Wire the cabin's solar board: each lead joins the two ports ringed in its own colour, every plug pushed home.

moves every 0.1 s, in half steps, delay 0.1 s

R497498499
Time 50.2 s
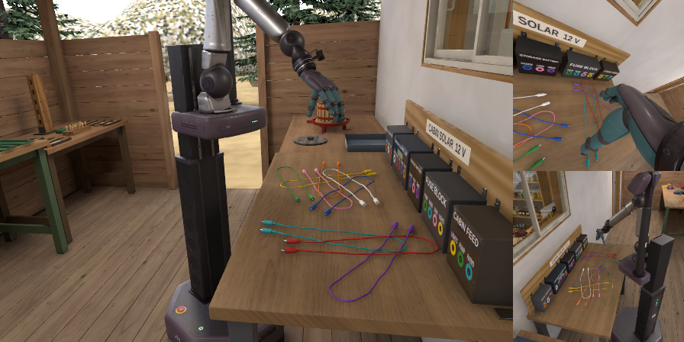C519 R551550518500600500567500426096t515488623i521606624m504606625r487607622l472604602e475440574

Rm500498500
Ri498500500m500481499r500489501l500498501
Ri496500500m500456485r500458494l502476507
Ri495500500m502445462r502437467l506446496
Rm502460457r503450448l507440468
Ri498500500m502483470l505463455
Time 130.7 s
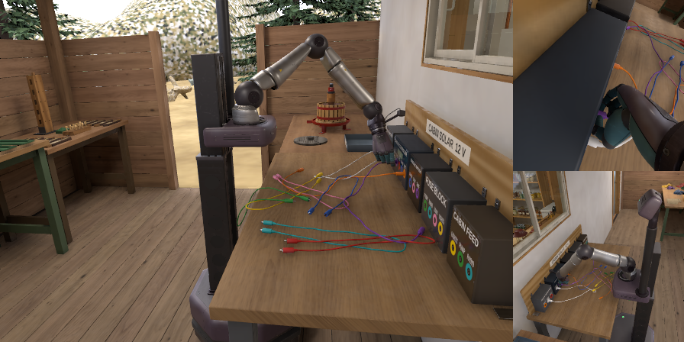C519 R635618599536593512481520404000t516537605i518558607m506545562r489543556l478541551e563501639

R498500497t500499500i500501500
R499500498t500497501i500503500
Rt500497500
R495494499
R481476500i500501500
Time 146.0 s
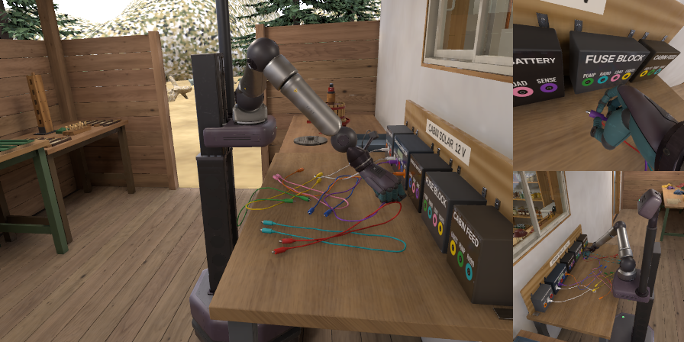C519 R597614500526594521560501420002t517534607i520557609m506544564r490541557l479541552e507505535

R489482537499544498500e669424646
R489484539497550499500r500501499e648450645
R488486547497556499500e636468652
R487490557497564502500e630484667
R489492563498568504500
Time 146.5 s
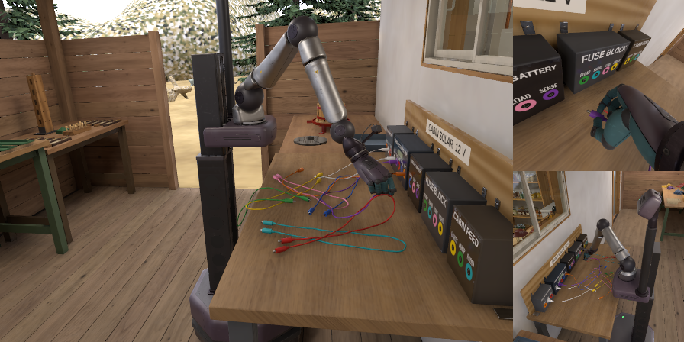C519 R596612508533594511531501405002t517534607i518557609m506545562r490542556l478542551e540489562

R493496565499570503500
R505500558498562501500
R521508543498548501500
R533514527498532501500
R527514514t502516491r500501499
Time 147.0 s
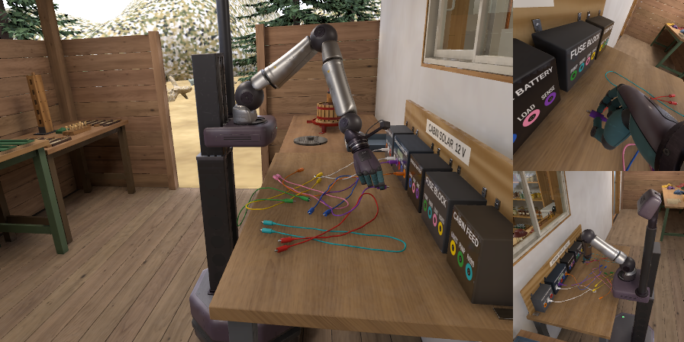C519 R597612518534594496488500401002t517534607i518557609m506545562r490542556l478542551e563494599

R515510505t501511494i502488493m500501500
Rt501508496i502491495
hold
hold
hold
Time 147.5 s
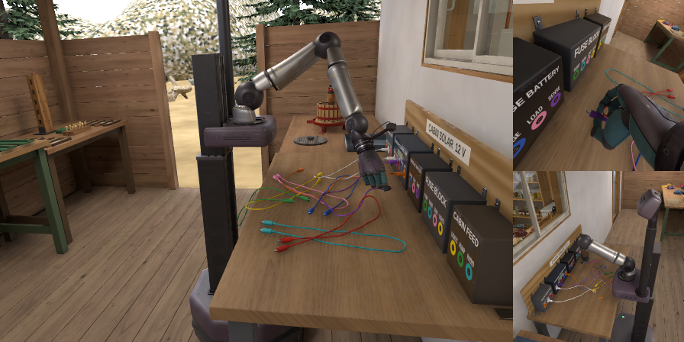C519 R600613519534594494483500401003t517533607i519557609m506545562r490543555l478542550e568500607

hold
hold
hold
R496500498
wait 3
R520496495
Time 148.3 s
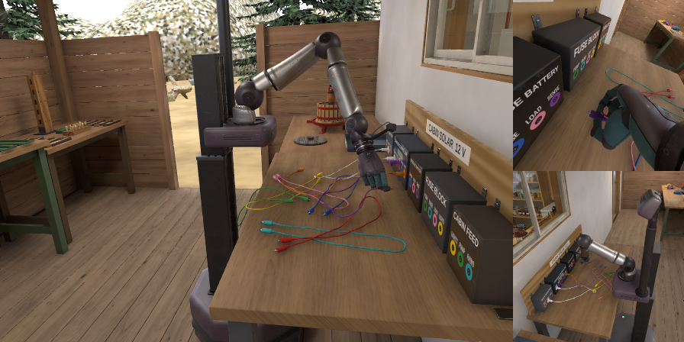C519 R600613519534594494483500401003t517533607i519557609m506545562r490543555l478542550e568501607

R542496489
R566496486
R574500483501498497500
R566512486
R552522490
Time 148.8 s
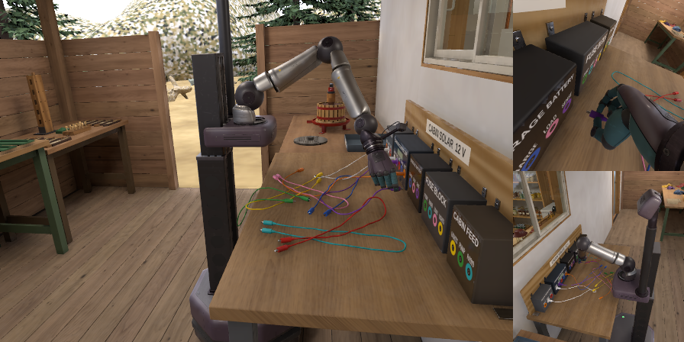C519 R609613517534594494484500401003t517533607i519557609m506545562r490543555l478542550e571505608

R534522494
R521514497
R517504497
R515500498
R511498498
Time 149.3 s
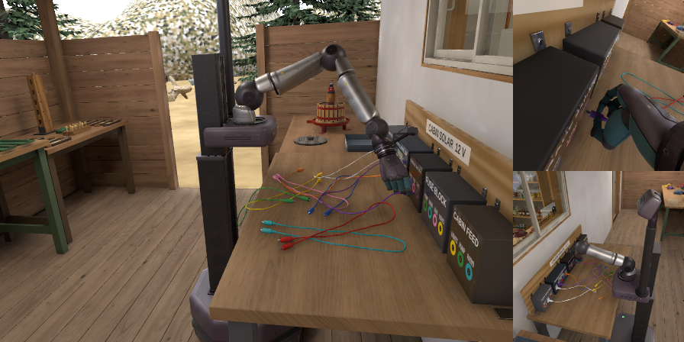C519 R617617515535594495484500401003t517533607i519557609m506545562r490543555l478542550e574512608

hold
hold
Rt502510495i501490495
Rt503512494i502489494
Rt503513492i503487492
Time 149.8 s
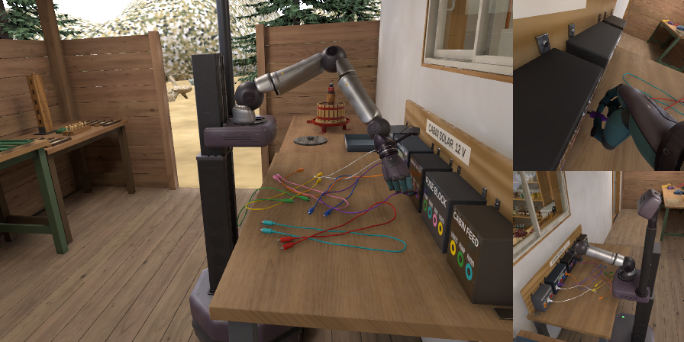C519 R618616515535594495484500401003t517533607i519557609m506545562r490543555l478542550e574513608

Rt502514492i502486491
Rt503515491i502485490
R503498501t504523485i505479484m500499501r500500501l500500501
R510498501t505528480i506475479
R518496503
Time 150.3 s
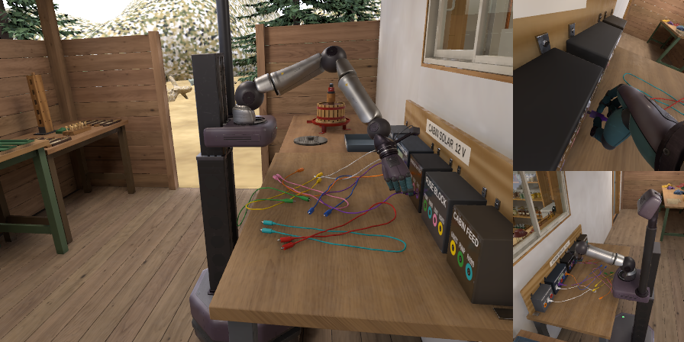C519 R618617515535594495484500401002t517534607i519557609m506545563r490543556l478542551e574513608

R526496505i506474479r499500499
R530496508m500501499
R531496509
R527496510
hold
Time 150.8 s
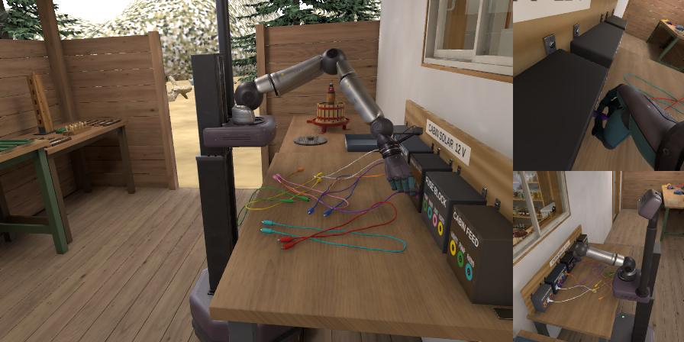C519 R621617516534594494483500401001t516536606i518558610m506545563r489543556l478542551e575515610

R519494508t505525481i507473477
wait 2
R507496503t503514492i504484490
R497500499t501500500i500499500
R496500500t500498500i500502500
Rt500495501i499504500
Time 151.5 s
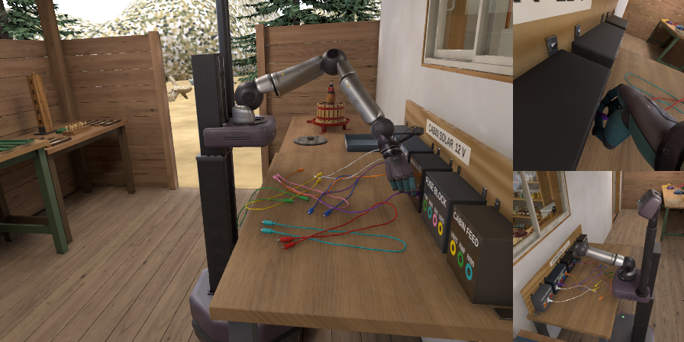C519 R621617516535594494483500401001t516536606i518559610m506545562r489543556l478542551e575515610

Rt500493501i499506499m500499503r500499502l500500501
R493496500t501496500i500504498m500498507r501497503l500500503
R482480501i500501498m500498507r500498506l500499504
R467462503500504500500t501501499m500499507r500499504l501498506
R441456507500520500500i500499500m500500505r500500503l501498504
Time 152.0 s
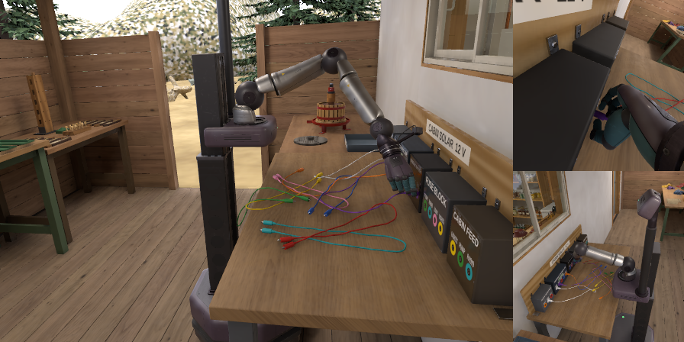C519 R620616516535594495484500401009t516530607i517565608m506543569r490540559l478541554e575514609

R416464511501540502500t501500500i500499500r500500502l501499503
R400480511501560502500r500500502
R393494513500574500500i500499500m500500501r500500502
R391502512498582501500r500500502l500500501
R391506512498586501500r500500502
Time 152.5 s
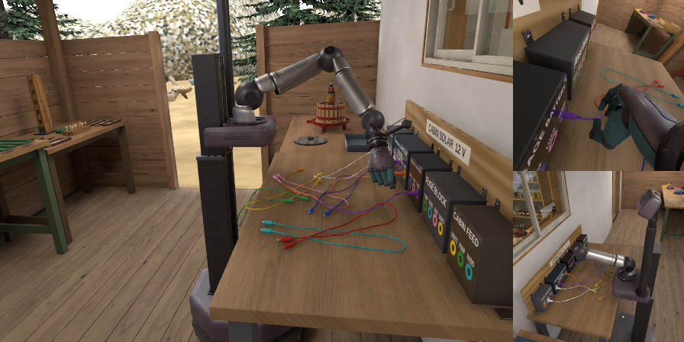C519 R604610518531594486457501410008t517531606i518564608m506543573r490540564l479539559e574515622

R390506510498586501500
R390508510500586500500
R389510509501586502500
R391510509501586502500
R390510508501586502500
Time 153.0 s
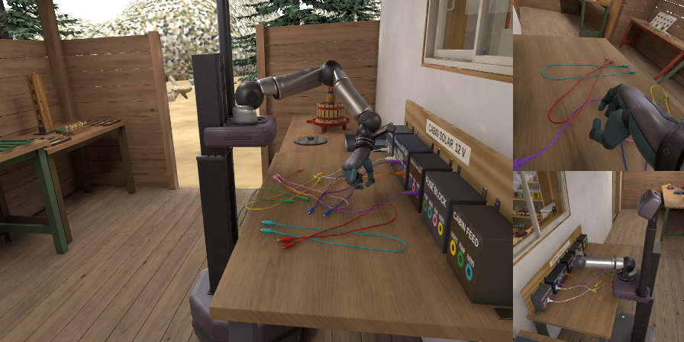C519 R581612520518594470413500450008t517530606i518563608m506543574r490540566l478539559e577529630

R390510508501584502500
R390510508500584500500
R390512508500584500500
R395518507500582500500
R401526506503578501500
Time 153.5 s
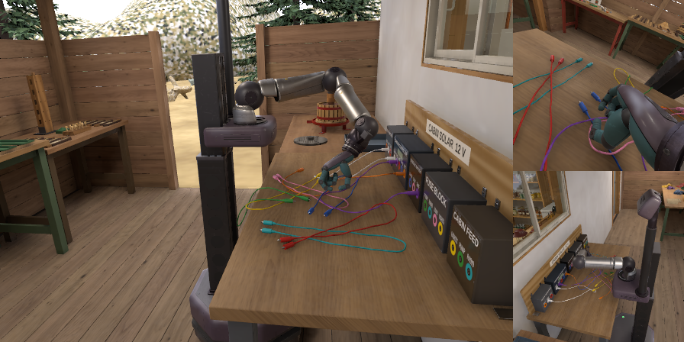C519 R559614521497594465400500508008t517530606i518563608m506543574r490540566l478539559e579534621

R423544504503560501500
R448554503503540501500
R473544502500520500500
R487524501
hold
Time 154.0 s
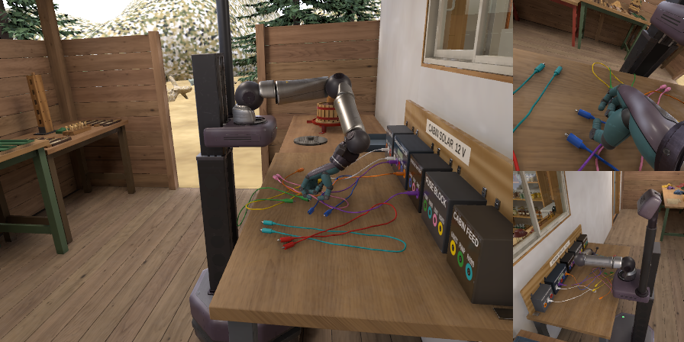C519 R544622522484594470411500547008t517530606i518563608m506543574r490540566l478539559e580539608

hold
hold
R490512483t500498500i500502500
R481526469500498500500
R479540466500496500500
